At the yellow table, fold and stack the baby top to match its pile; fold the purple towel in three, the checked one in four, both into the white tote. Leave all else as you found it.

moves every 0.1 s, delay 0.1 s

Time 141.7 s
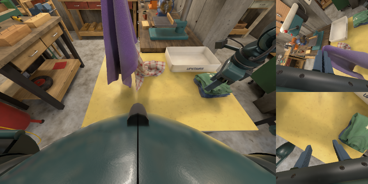C554 R577579317492599515566494575059e632541256 L479489350564547562501579439003e390508286 E500554

hold
hold
hold
hold
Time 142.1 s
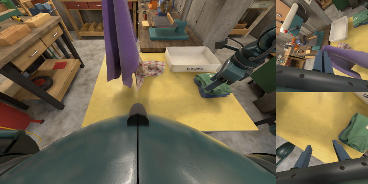C554 R577579317492599515566494575059e632541256 L479489350564547562501579439003e390508286 E500554

hold
hold
hold
hold
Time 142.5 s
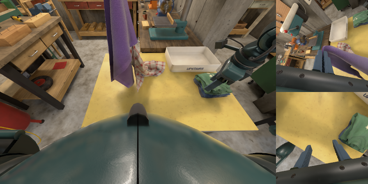C554 R577579317492599515566494575059e632541256 L479489350564547562501579439003e390508286 E500554

hold
hold
hold
hold
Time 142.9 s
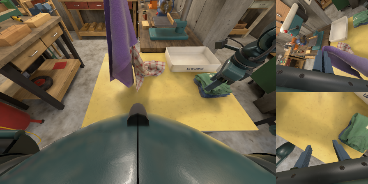C554 R577579317492599515566494575059e632541256 L479489350564547562501579439003e390508286 E500554

hold
hold
hold
hold
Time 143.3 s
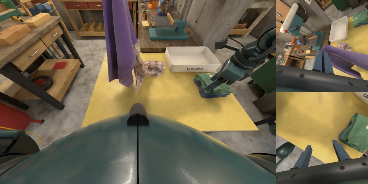C554 R577579317492599515566494575059e632541256 L479489350564547562501579439003e390508286 E500554

hold
hold
hold
hold
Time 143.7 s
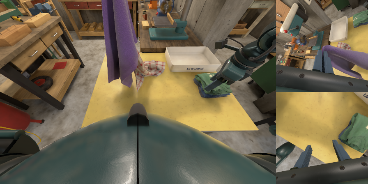C554 R577579317492599515566494575059e632541256 L479489350564547562501579439003e390508286 E500554

hold
hold
hold
hold
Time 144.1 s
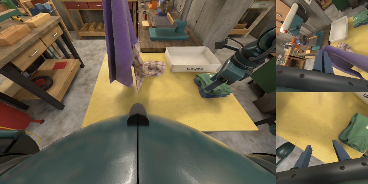C554 R577579317492599515566494575059e632541256 L479489350564547562501579439003e390508286 E500554

hold
hold
hold
hold
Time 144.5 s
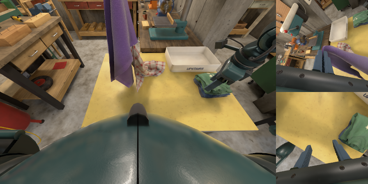C554 R577579317492599515566494575059e632541256 L479489350564547562501579439003e390508286 E500554

hold
hold
hold
hold
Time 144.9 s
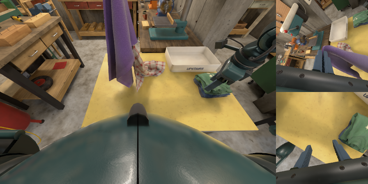C554 R577579317492599515566494575059e632541256 L479489350564547562501579439003e390508286 E500554

hold
hold
hold
hold
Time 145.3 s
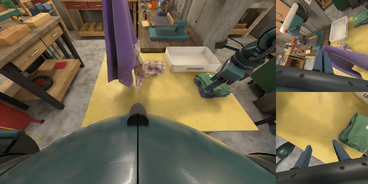C554 R577579317492599515566494575059e632541256 L479489350564547562501579439003e390508286 E500554

hold
hold
hold
hold
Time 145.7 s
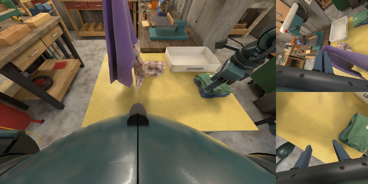C554 R577579317492599515566494575059e632541256 L479489350564547562501579439003e390508286 E500554

hold
hold
hold
hold
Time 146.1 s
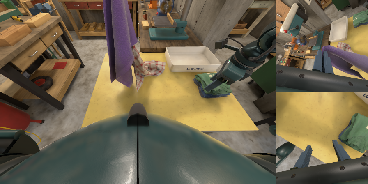C554 R577579317492599515566494575059e632541256 L479489350564547562501579439003e390508286 E500554

hold
hold
hold
hold
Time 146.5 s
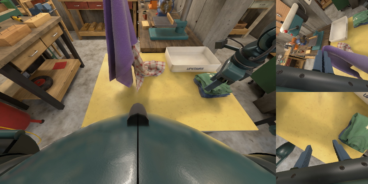C554 R577579317492599515566494575059e632541256 L479489350564547562501579439003e390508286 E500554

hold
hold
hold
hold
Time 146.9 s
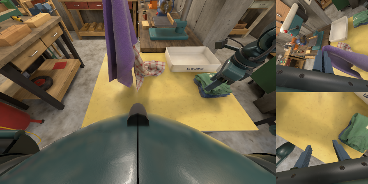C554 R577579317492599515566494575059e632541256 L479489350564547562501579439003e390508286 E500554

hold
hold
hold
hold
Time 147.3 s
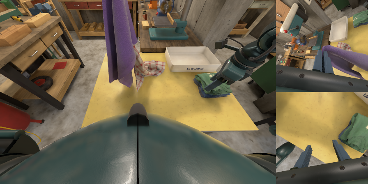C554 R577579317492599515566494575059e632541256 L479489350564547562501579439003e390508286 E500554

hold
hold
hold
hold
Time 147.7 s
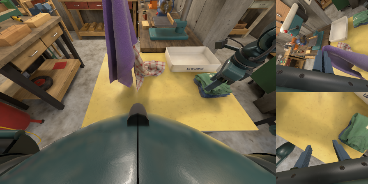C554 R577579317492599515566494575059e632541256 L479489350564547562501579439003e390508286 E500554

hold
hold
hold
hold
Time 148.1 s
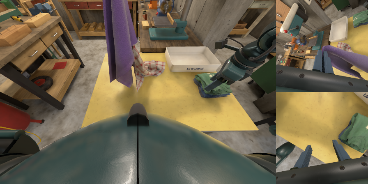C554 R577579317492599515566494575059e632541256 L479489350564547562501579439003e390508286 E500554

hold
hold
R496497502502499502500
R491493505504499505500
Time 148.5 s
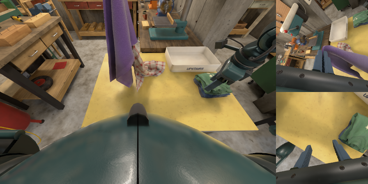C554 R577579317492599515566494575059e632541256 L479489350564547562501579439003e390508286 E500554

R484488509507498509500
R478485512509497511500
R475485514510497512500
R474485515511497513500
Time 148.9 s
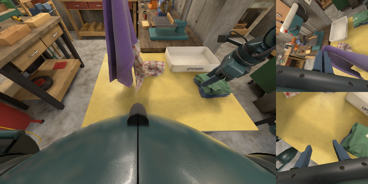C554 R569573321477594525564495577059e632541255 L479489350564547562501579439003e390508286 E500554

R475487515511497513500
R475488516511497513500
R474491517510497513500
R474494517510497513500
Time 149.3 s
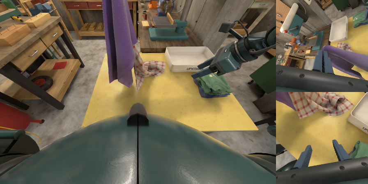C554 R557568328458583538561494579059e632542256 L479489350564547562501579439003e390508286 E500554

R473495518509497514500
R473496518508497514497
R472497519508496514500
R472497519508496514496
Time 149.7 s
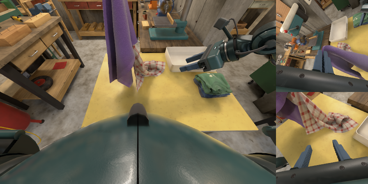C554 R547566335443569545559496581057e631545259 L479489350564547562501579439003e390508286 E500554

R472497520508497514500
R472497521508497514500
R472497521508497515500
R473497521508497514497
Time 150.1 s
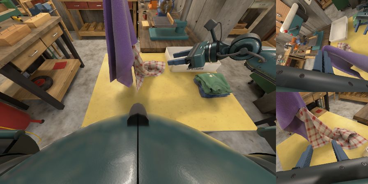C554 R534564344427549548555499584053e627553266 L479489350564547562501579439003e390508286 E500554

R478497517507498511500
R485497512504498507500e493508510
R494499506502499503500e497502505
hold
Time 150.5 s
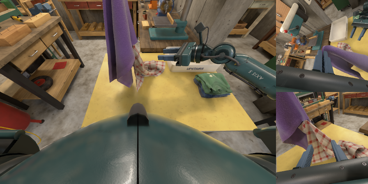C554 R525563351419532549551500586050e622560272 L479489350564547562501579439003e390508286 E500554

hold
hold
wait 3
R500500499
hold
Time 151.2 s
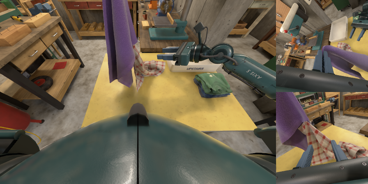C554 R524563351418531549551500586050e622560272 L479489350564547562501579439003e390508286 E500554

hold
hold
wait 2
R495500501500497501503
R490500502500494502508
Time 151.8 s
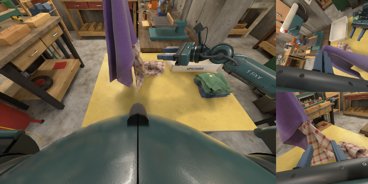C554 R524563351418531548551500586050e622560272 L479489350564547562501579439003e390508286 E500554

R482500503501490503500
R476501503502486504506
R474501503502484504500
R474501503501484504500
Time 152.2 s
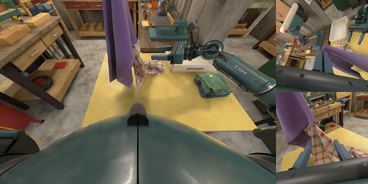C554 R514563353408525531532500595064e613568280 L479489350563547562501579439003e390507286 E500554

R475501503501488504500
R477502503501492503500
R478503503501496501500
R478504504500499500503
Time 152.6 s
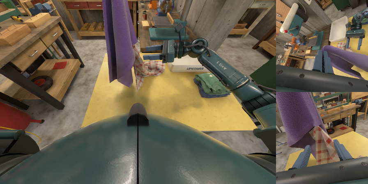C554 R504564354404521518519500598064e604573288 L479489350564547562501579439003e390507286 E500554

R479505505
R480505504
R484504503
R490503502501500500503
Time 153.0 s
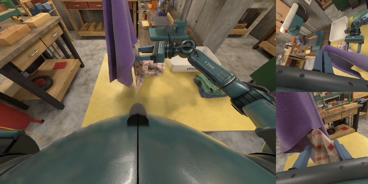C554 R496565355404521518519500598064e599573291 L479489350564547562501579439003e390507286 E500554

R495502500500500500503
hold
hold
hold
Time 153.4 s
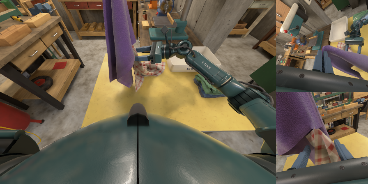C554 R494566356404521518519500598067e597574292 L479489350564547561501579439003e390508286 E500554

hold
hold
hold
hold
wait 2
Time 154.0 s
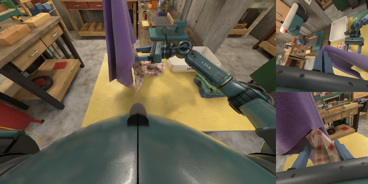C554 R494566356404521518519500598067e597574292 L479489350564547561501579439003e390508286 E500554

hold
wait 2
R500500500501500500484
hold
hold
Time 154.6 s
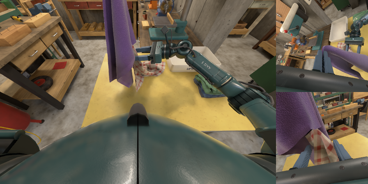C554 R494566356404521518519500598057e597574292 L479489350564547562501579439003e390508286 E500554

hold
R500500500499500500490
R500500500499500500490
R500500500500500500490
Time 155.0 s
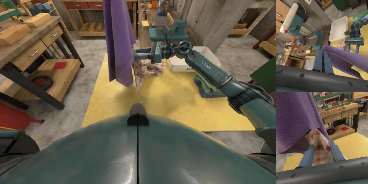C554 R494566356404521518519500598041e597574292 L479489350564547562501579439003e390508286 E500554

hold
R500500500500500500503
hold
R500500500500500500490
